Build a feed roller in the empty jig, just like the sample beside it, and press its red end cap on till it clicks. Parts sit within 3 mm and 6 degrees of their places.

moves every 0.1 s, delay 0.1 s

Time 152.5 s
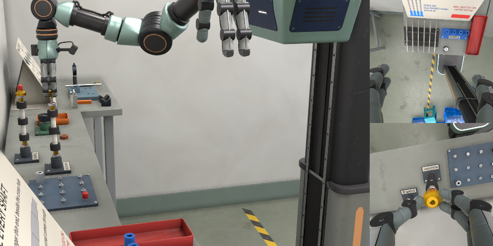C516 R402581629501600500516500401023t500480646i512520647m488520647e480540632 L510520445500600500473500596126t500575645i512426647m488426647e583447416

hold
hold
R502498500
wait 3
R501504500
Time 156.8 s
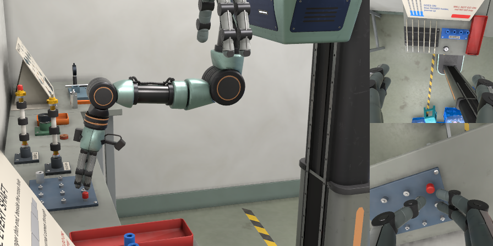C516 R435627569478597494501494400016t500483645i512515646m488516647e524569594 L510520444500600500473500596126t500575645i512426647m488426647e583447417

R500503502501500495500
R499505502502500491500
R500507501503500489500
R500507502503500488500
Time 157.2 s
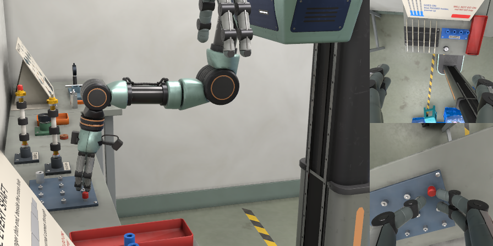C516 R434629569487599496501496400016t500483645i512515646m488516647e520568594 L510520444500600500473500596126t500575645i512426647m488426647e583447417

R501507502503500489500
R500508502502500493500
R501511501
R501509501
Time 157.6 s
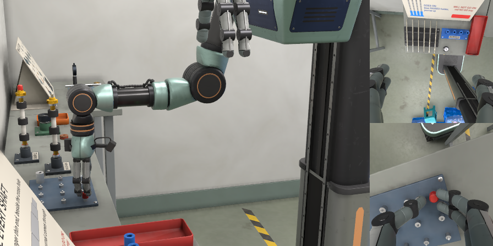C516 R434633570500600500501500400016t500483645i512515646m488516647e512567592 L510520444500600500473500596126t500575645i512426647m488426647e583447417

hold
hold
Rt500502500i500499500m500497500
Rt500505500i500496500m500495500
Rm500495500
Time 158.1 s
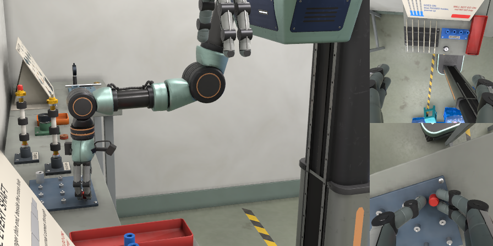C516 R435634570500600500501500400015t500483645i512515646m488516647e511566591 L510520444500600500473500596126t500575645i512426647m488426647e583447417

Rt500505500i500496500m500494500
Rt500500501i500496500m500494500
Rt500503499i500498500m500497499
Rt500512494i500492497m500492496
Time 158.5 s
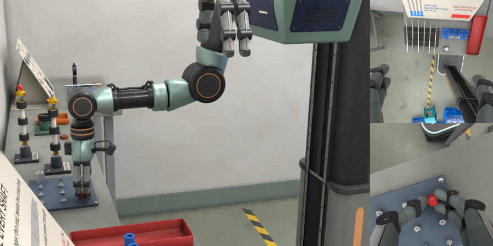C516 R435634570500600500501500400008t500487646i512512647m488511647e511566591 L510520444500600500473500596126t500575645i512426647m488426647e583447417

Rt500521489i500486494m500486493
Rt500522488i500483492m500484492
Rt500521489m500483492
Rt500519490i500482492
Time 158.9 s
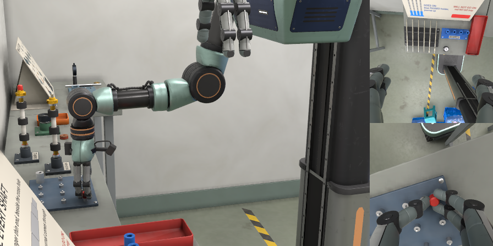C516 R435634570500600500501500400002t500491644i512511646m488509646e511566591 L510520444500600500473500596126t500575645i512426647m488426647e583447417

hold
hold
hold
hold
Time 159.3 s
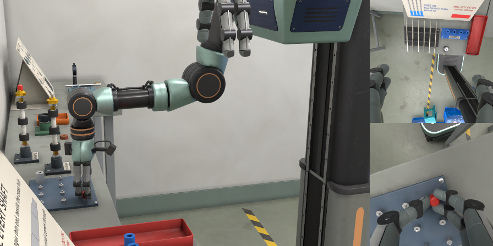C516 R435635570500600500501500400002t500491644i512511646m488508646e511566591 L510520444500600500473500596126t500575645i512426647m488426647e583447417

hold
R500500501
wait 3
R500490502
R499480505500500501500
R495472512500499505500
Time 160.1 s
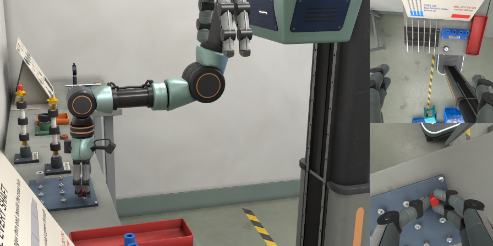C516 R434632570499600500501500400002t500491644i512511646m488508646e511566592 L510520444500600500473500596126t500575645i512426647m488426647e583447417

R492469520499498509500
R488463527499497513500
R486459531499496515500
R485458532499496516500
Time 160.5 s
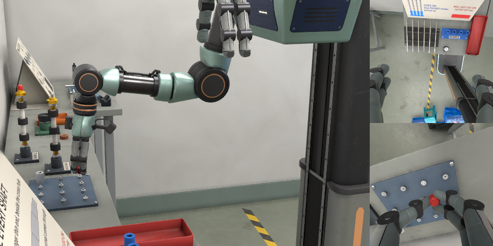C516 R430618578485599499504499400002t500491644i512511646m488508646e514567599 L510520444500600500473500596126t500575645i512426647m488426647e583447416

R484458534499496516500
R482460535500496509500
R480463536501497501500
R478464538502497496500
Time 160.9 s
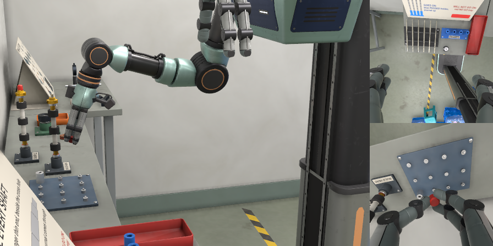C516 R423602592469595497510500400002t500491644i512511646m488508646e515565618 L510520444500600500473500596126t500575645i512426647m488426647e583447416

R478465540503497494500
R478466539503496494500
R479466539503496494500
R479466541504497494500
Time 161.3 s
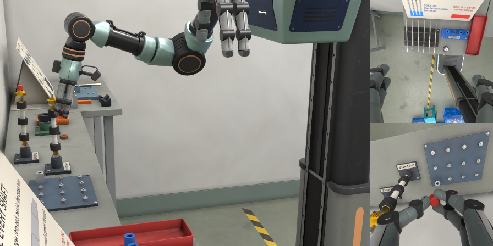C516 R413588608477597499515503401002t500491644i512511646m488508646e501554633 L509520444500600500473500596126t500575645i512426647m488426647e583447417

R479470540503497493500
R480480536501497489500
R483491529500498486500
R488498521499498488500
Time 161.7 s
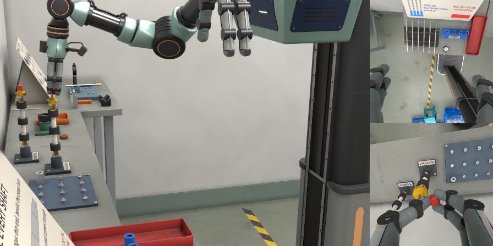C516 R405578624490599501520503402002t500491644i512511646m488508646e488543637 L510520445500600500473500596126t500575645i512426647m488426647e583447416

R492501514500499492500
R497501508
R501500502500500499500
hold
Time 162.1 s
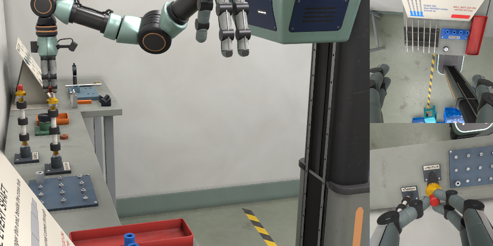C516 R402578629500600500521500402002t500491644i512511646m488508646e479539633 L509520444500600500473500596126t500575645i512426647m488426647e583447416

hold
hold
R500500500
R500501500
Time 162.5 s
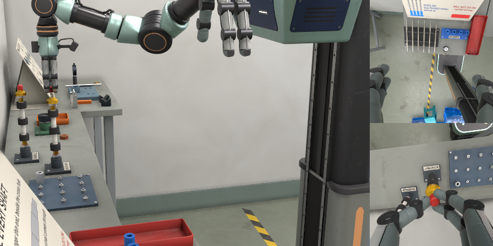C516 R402578629500600500521500402002t500491644i512511646m488508646e479539633 L510520445500600500473500596126t500575645i512426647m488426647e583447416

R501502500
R502503500
R502503500
R502503500
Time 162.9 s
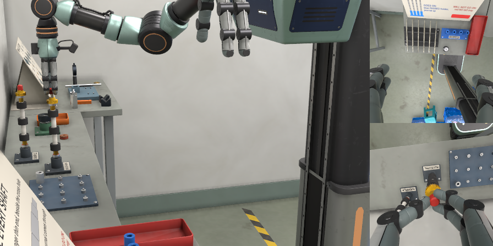C516 R402580629500600500521500402002t500491644i512511646m488508646e480539633 L510520445500600500473500596126t500575645i512426647m488426647e583447416

R501502500
hold
hold
hold
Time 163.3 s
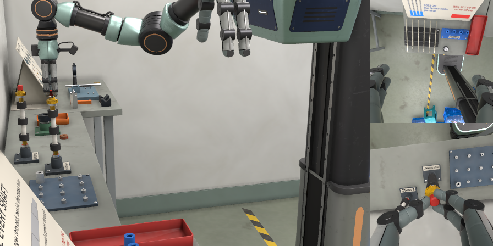C516 R402581629500600500521500402002t500491644i512511646m488508646e480540632 L510520445500600500473500596126t500575645i512426647m488426647e583447416

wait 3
R502498500
hold
R502499500
hold
hold
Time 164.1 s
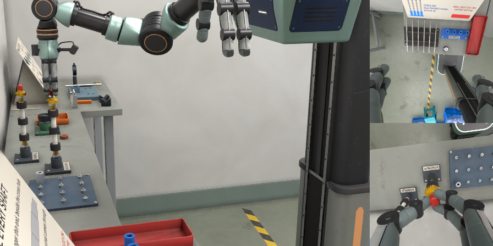C516 R402581629500600500521500402002t500491644i512511646m488508646e480540633 L510520445500600500473500596126t500575645i512426647m488426647e583447416

R501500500i500481490m500483491
R501503500
R501506500
R502507500
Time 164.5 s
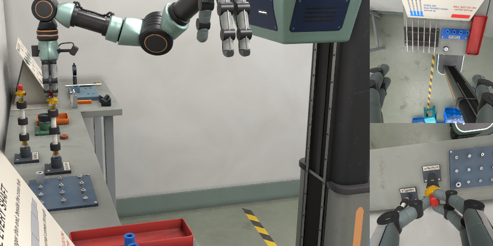C516 R402582629500600500521500402002t500491644i512511646m488508646e480540633 L510520445500600500473500596126t500575645i512426647m488426647e583447416

R502507500
R502507500
R501507501t500520490i500483493m500485493
hold
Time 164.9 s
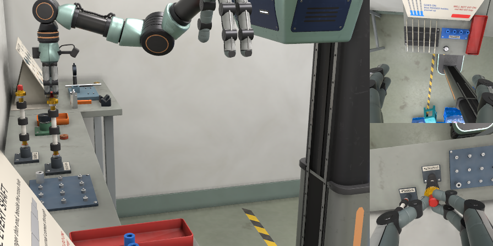C516 R403582629500600500521500402001t500490644i512510645m488507645e480540632 L510520444500600500473500596126t500575645i512426647m488426647e583447416

hold
R501507501t500522489i500485494
R501508501
hold
hold
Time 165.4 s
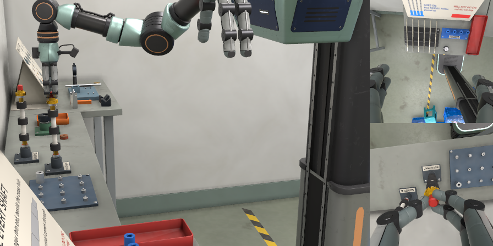C516 R402582629500600500521500402001t500490645i512510645m488507645e480540632 L510520444500600500473500596126t500575645i512426647m488426647e583447417

hold
R501504501
R501501502
R501499502
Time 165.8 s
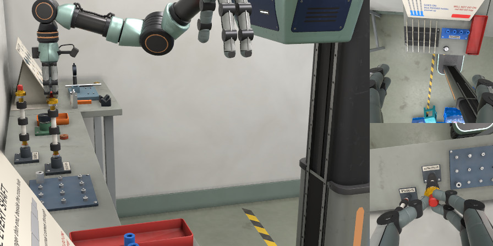C516 R402582629500600500521500402001t500490645i512510645m488507645e480540632 L510520444500600500473500596126t500575645i512426647m488426647e583447417

R501497501
hold
hold
hold
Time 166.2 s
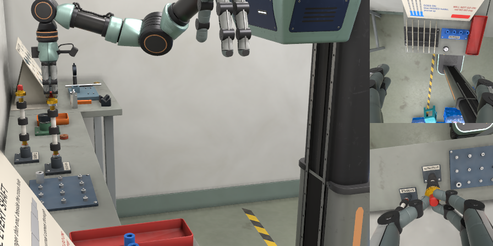C516 R402582629500600500521500402002t500490645i512511646m488508645e480540632 L509520445500600500473500596126t500575645i512426647m488426647e583447417

hold
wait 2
R501499500t500522487i500483492
Rt500517491i500487495m500488495
Rt500506497i500495498m500496498
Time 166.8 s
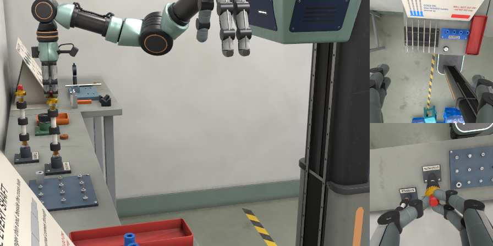C516 R402582629500600500521500402002t500490645i512511646m488508645e480540632 L510520445500600500473500596126t500575645i512426647m488426647e583447416

Rt500499500i500501500m500501500
Rt500498500i500502500m500502500
Rt500497500i500503500m500503500
Rt500496500i500504500m500504500
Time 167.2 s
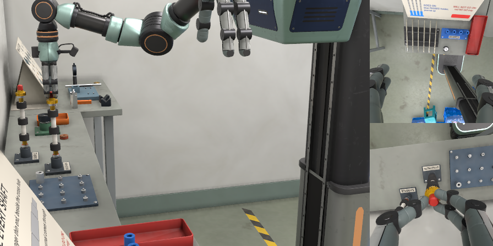C516 R402582629500600500521500402007t500488645i512513646m488510646e480540632 L510520445500600500473500596126t500575645i512426647m488426647e583447416

Rt500490500i500510500m500511500
Rt500492500i500510500m500511500
Ri500505500m500507500
Ri500500501
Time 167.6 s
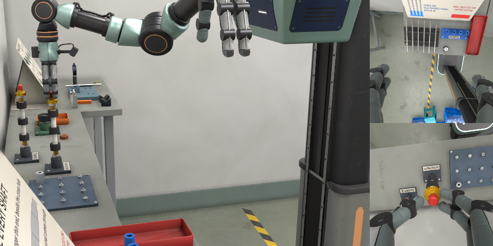C516 R402582629500600500521500402025t500479645i512522646m488520646e480540632 L510520445500600500473500596126t500575645i512426647m488426647e583447416

R502499501500500501500i500498500
R505495502501500504500
R510490502501500508500t500495501i500504500m500505501
R520486498501500511500t500488500i500512500m500512500
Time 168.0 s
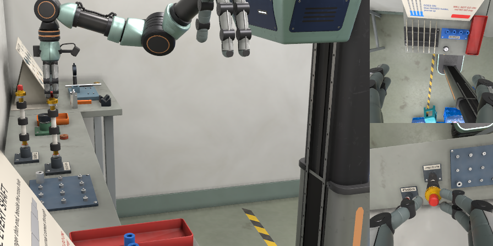C516 R403581629496600501521502402026t500478645i512521646m488521646e482540634 L509520444500600500473500596126t500575645i512426647m488426647e583447416

R531485492502500511500t500488500
R540487484501500509500m500508500
R543491479500500506500
R537495480499500504500
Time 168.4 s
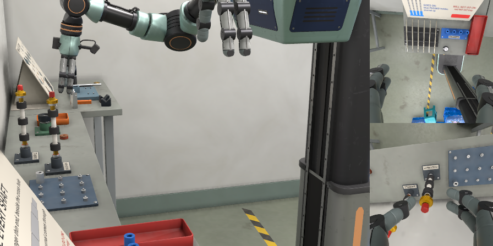C516 R416576625482598503520507402049t500466645i512532647m488532646e496540648 L510520445500600500473500596126t500575645i512426647m488426647e583447416

R526497485499500502500
R514498492
hold
hold
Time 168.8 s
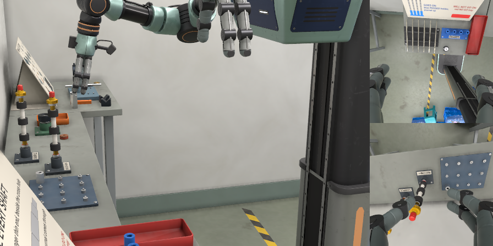C516 R425575619479598503520507402050t500466645i512533647m488533647e504535657 L510520444500600500473500596126t500575645i512426647m488426647e583446417

hold
hold
hold
hold
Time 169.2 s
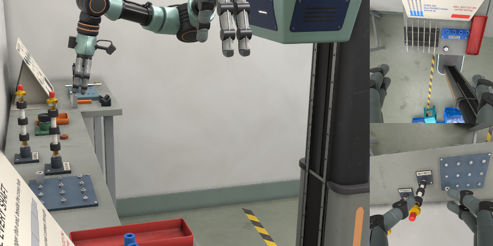C516 R425575619479598503520507402050t500466645i512533647m488533647e504535657 L510520445500600500473500596126t500575645i512426647m488426647e583447417

hold
hold
hold
hold
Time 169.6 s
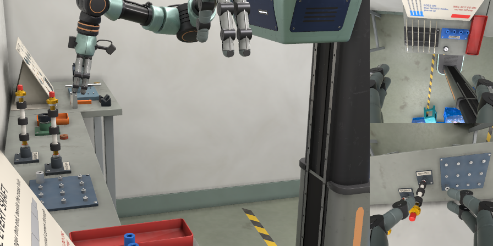C516 R425575619479598503520507402050t500466645i512533647m488533647e504535657 L510520444500600500473500596126t500575645i512426647m488426647e583447417

hold
hold
hold
hold
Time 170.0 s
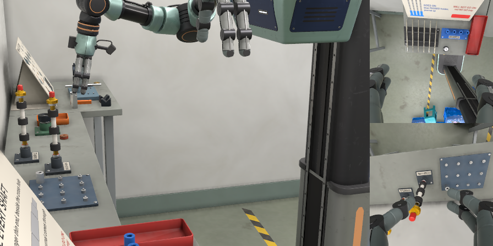C516 R425575619479598503520507402050t500466645i512533647m488533647e504535657 L510520445500600500473500596126t500575645i512426647m488426647e583447417

done
